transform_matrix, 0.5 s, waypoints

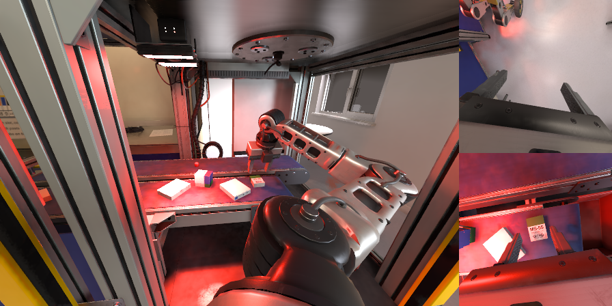R 148 -624 969, 18 -30 -94, -87 -50 0, 58. L 305 460 1109, 0 0 -100, 0 100 0, 110. Base. Head -70 21. Camera 72 -88 1240, 32 -88 -36, -94 -34 0
right matrix: 0.468 -0.866 0.176 0.148 -0.814 -0.500 -0.295 -0.624 0.344 -0.005 -0.939 0.969; gripper: 0.058
left matrix: -1.000 -0.002 0.004 0.305 -0.002 1.000 -0.002 0.460 -0.004 -0.002 -1.000 1.109; gripper: 0.110
base: 0.000 0.000 0.000
head: -1.222 0.368

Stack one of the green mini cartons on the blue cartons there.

right matrix: 0.478 -0.861 0.175 0.152 -0.810 -0.509 -0.292 -0.633 0.341 -0.002 -0.940 0.919
head: -1.221 0.368
